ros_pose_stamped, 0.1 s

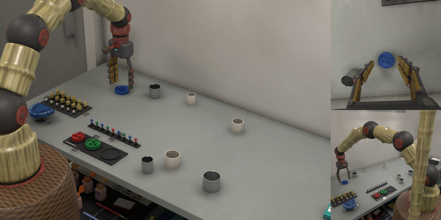R 752 183 45, -1 0 -100, 7 100 0, 78. Base. Camera -763 -1096 1063, 71 50 -50, 58 -82 0
pose: {position: {x: 0.7515, y: 0.1830, z: 0.0453}, orientation: {x: -0.037, y: -0.999, z: 0.000, w: 0.005}}
gripper: {position: 0.0776}
base: {forward: 0.0000, left: 0.0000, turn_left: 0.000}

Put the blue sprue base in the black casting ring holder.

pose: {position: {x: 0.7514, y: 0.1835, z: 0.0393}, orientation: {x: -0.037, y: -0.999, z: 0.000, w: 0.005}}
base: {forward: 0.0002, left: 0.0000, turn_left: 0.000}
